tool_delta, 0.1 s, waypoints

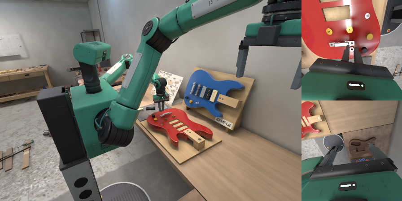R 271 113 346, 0 100 0, 49 0 -87, 110. L 47 523 974, 0 100 0, -97 0 -25, 15. Base. Camera 655, -3 41 91, 100 6 0

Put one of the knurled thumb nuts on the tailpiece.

R500501500500500500500 L500502508500499501486 B500500500
